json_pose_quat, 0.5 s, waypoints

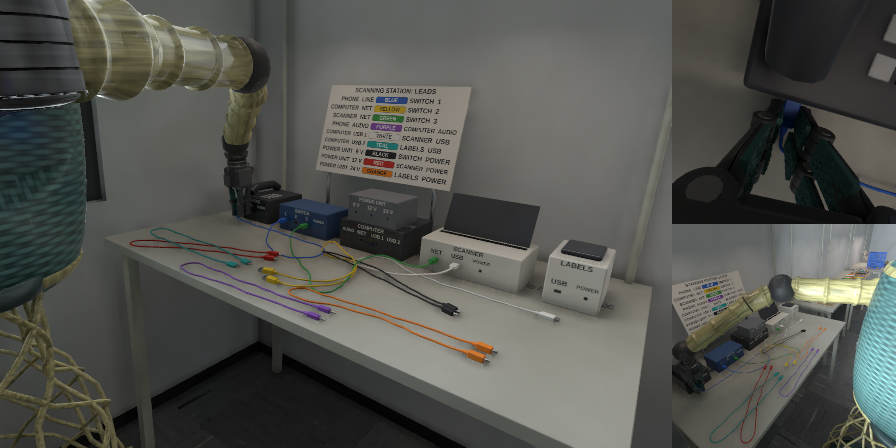R 801 362 823, 9 1 -100, 6 -100 -1, 13. Base. Camera -68 -806 1188, 73 62 -27, 66 -75 4
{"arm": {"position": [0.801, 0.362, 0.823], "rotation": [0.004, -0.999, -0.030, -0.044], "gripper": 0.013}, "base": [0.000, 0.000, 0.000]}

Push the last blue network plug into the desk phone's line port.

{"arm": {"position": [0.805, 0.363, 0.822], "rotation": [0.007, -0.998, -0.030, -0.054], "gripper": 0.000}}
